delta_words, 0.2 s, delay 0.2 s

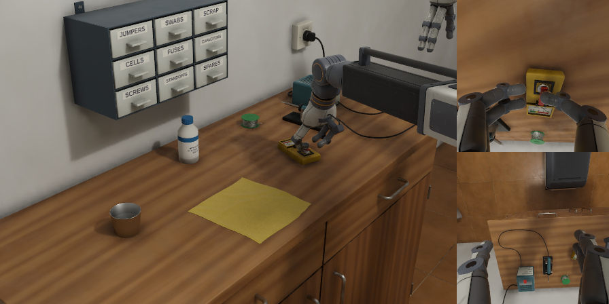R 528 388 1416, 0 100 0, -65 0 -76, 126, tips 0 -75 146, 12 74 147, -12 74 147. L 215 651 1341, -8 95 31, -87 9 -49, 20, tips 0 19 130, 12 -18 131, -12 -17 131. Camera 685, 0 45 90, 100 0 0

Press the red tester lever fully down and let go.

R right 0 L right 1 down 5 near 2 close 1t500499500i500500500m500500500
